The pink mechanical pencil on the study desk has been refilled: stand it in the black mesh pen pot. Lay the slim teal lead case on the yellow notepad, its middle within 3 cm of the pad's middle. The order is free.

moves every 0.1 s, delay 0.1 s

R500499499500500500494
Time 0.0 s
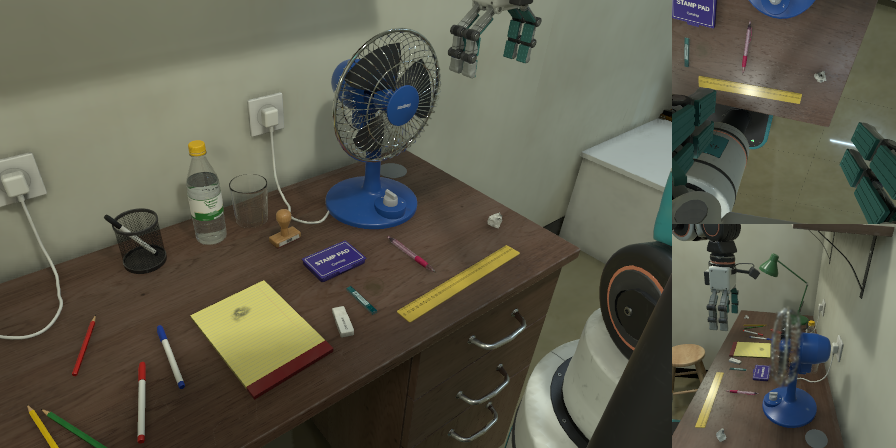C535 R565570464500600500582500557120e585483347

R495504497
R486512493500500500482
R475521493
R464527495500500500480
R459530498
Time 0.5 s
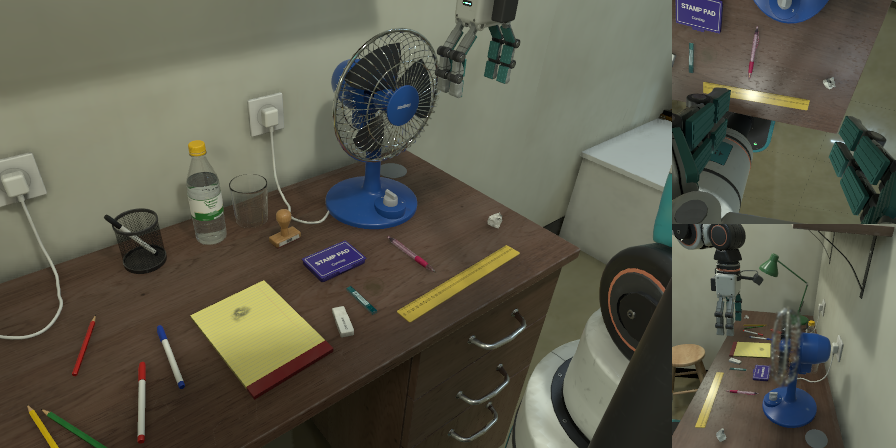C535 R555579462501600500582500557094e584483350

R458530499500500501486
R458530498
R459532495500500501486
R461533491
R464534487500500501486
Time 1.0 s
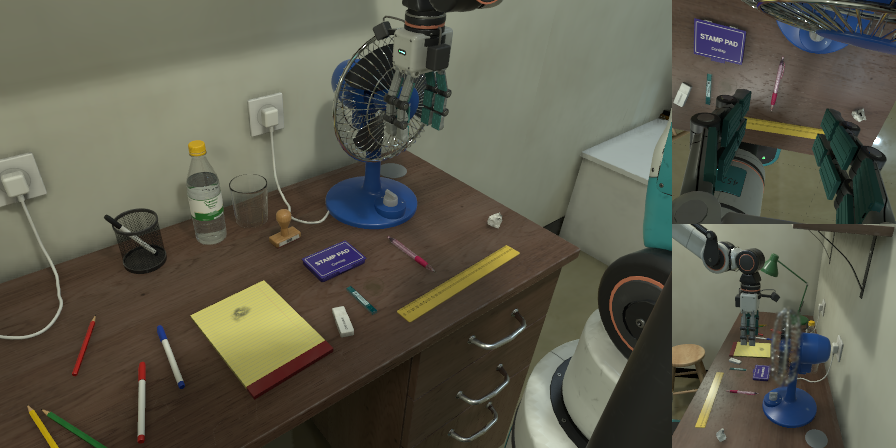C535 R532598460501600500582499557068e577485362

R467535482
R471536478500500501486
R476537473
R480537470500500500489
R484537467
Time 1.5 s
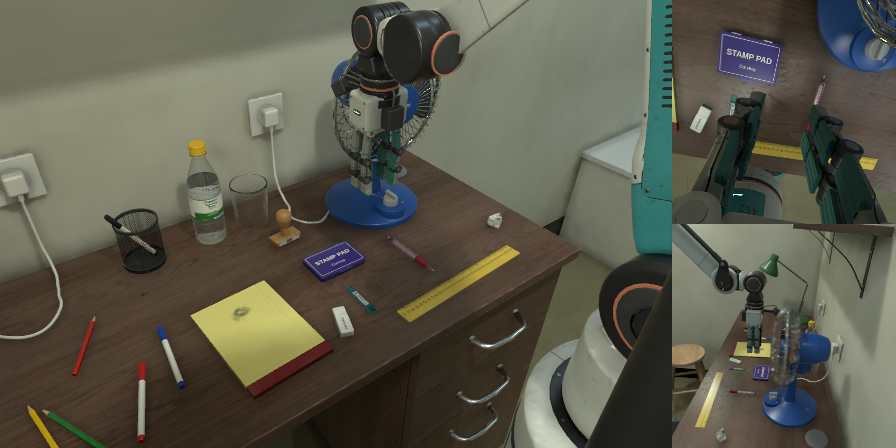C535 R516619447501600501583499556037e568488368

R487537466499500501500
R491537465
R494538465
R497538469
R499536474
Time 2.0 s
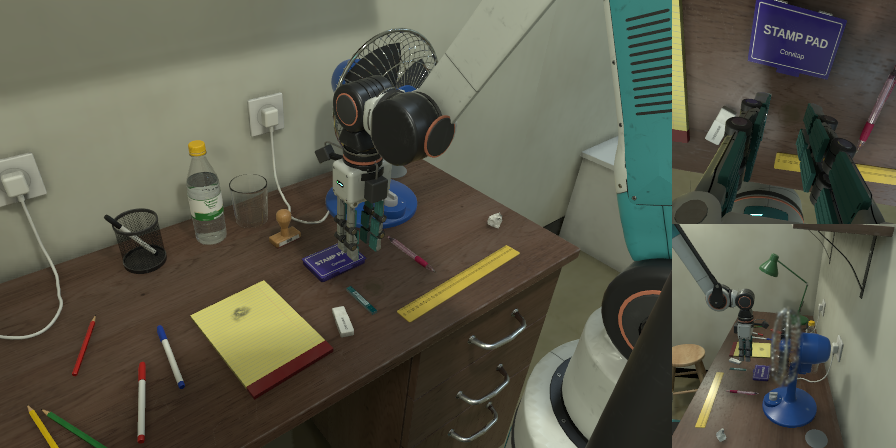C535 R511641429500600501583500556036e557493374

R500530482
R501523490
R501513496
R501504499
hold
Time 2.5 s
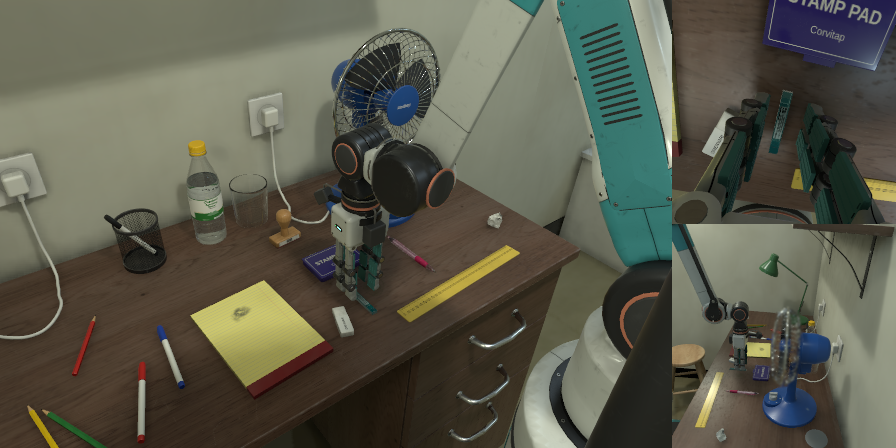C535 R511652424500600500583500556036e550498381

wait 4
R502498500
hold
hold
R501499500500500500497
R500504499
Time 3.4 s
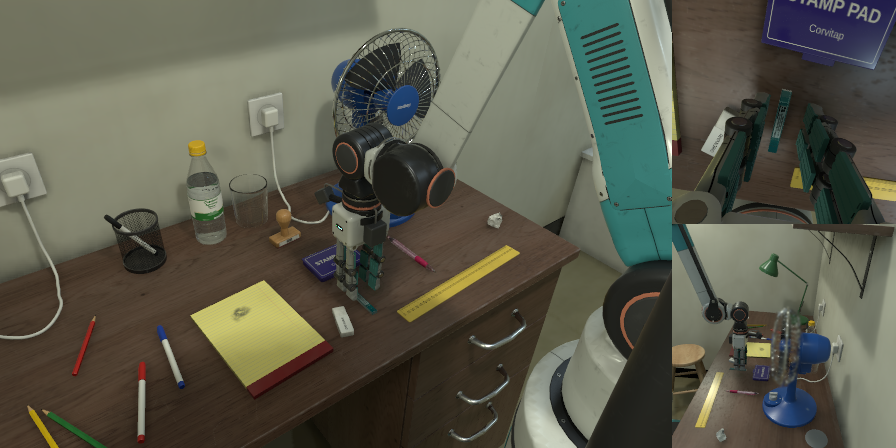C535 R511652424500600500583500556036e550498381

R499509499500500500495
R499510499
R500508499
R501505499
R501502500
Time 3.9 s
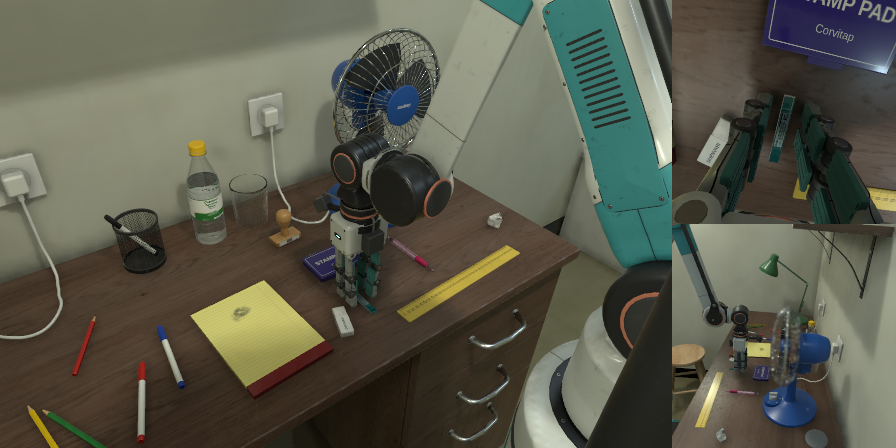C535 R510657423500600500583500556031e546502384

hold
R501499500
R501499500500500500477
hold
hold
hold
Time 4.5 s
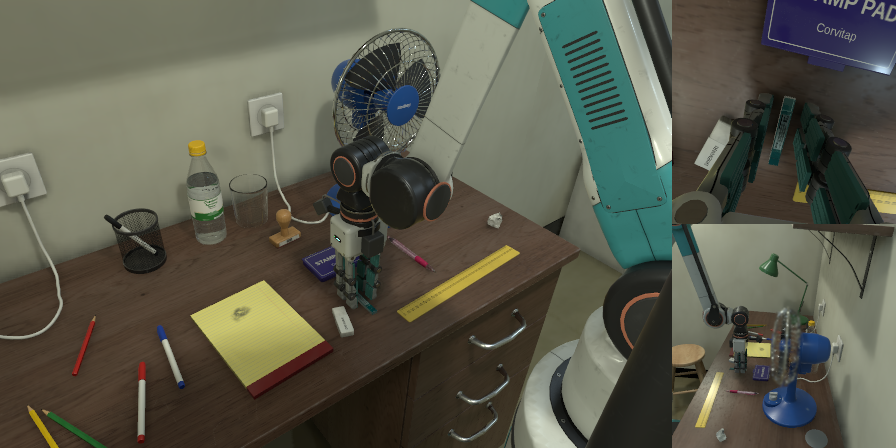C535 R510657423500600500583500556014e546502384

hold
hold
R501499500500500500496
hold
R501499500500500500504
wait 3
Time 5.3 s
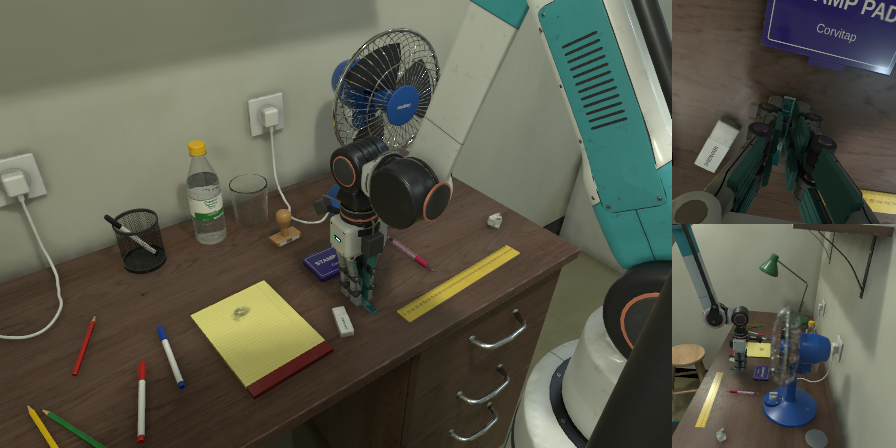C535 R510657423500600500583500557011e546502384

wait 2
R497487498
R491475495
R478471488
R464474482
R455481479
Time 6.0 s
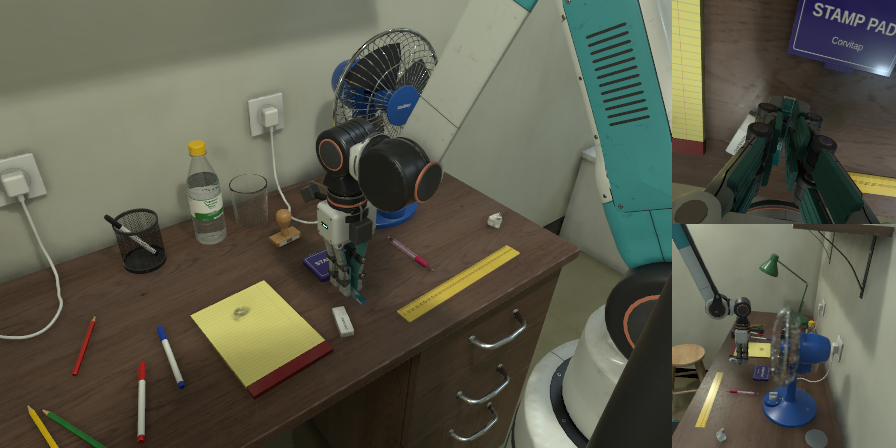C535 R501647419501600500583499556011e549496374

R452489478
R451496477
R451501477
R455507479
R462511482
